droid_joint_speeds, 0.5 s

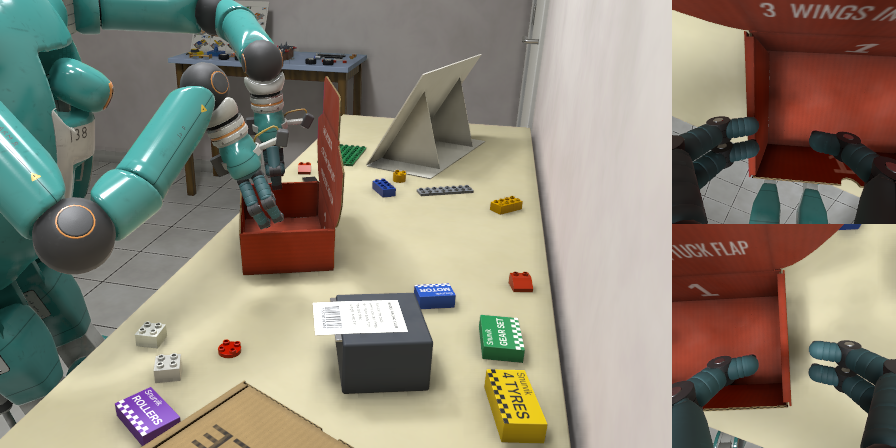R joints 47 34 -31 119 34 -107 142, 474 -142 103, 41 2 -91, 6 -100 0, 43, tips 0 -31 130, 12 29 131, -12 29 130. L joints 92 38 -82 94 -99 82 -11, 475 58 93, 8 7 -99, 6 -100 -6, 43, tips 0 31 130, 12 -29 130, -12 -29 131. Torso joints 472. Base. Camera 505 -1075 498, 7 91 -40, 100 -7 1

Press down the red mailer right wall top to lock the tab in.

[0.00, 0.00, 0.00, 0.00, 0.00, 0.00, 0.00, 0.66, 0.000, 0.000, 0.000, 0.000, 0.000, 0.000, 0.000, 0.000, 0.000, 0.01, -0.11, -0.03, -0.18, 0.11, 0.11, -0.10, 0.66, 0.000, 0.000, 0.000, 0.000, 0.000, 0.000, 0.000, 0.000, 0.000, 0.000, 0.000, 0.000, 0.000]
